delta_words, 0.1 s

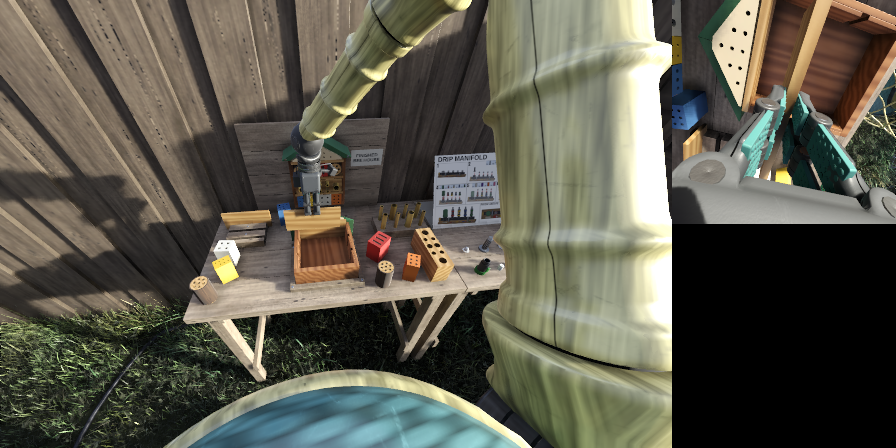R -79 463 590, -2 100 -1, 12 -1 -99, 9. Base. Camera 668, 0 67 74, 100 0 0

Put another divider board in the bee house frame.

R right 29 down 15 near 8 tipaway 0 close 9 B500500500
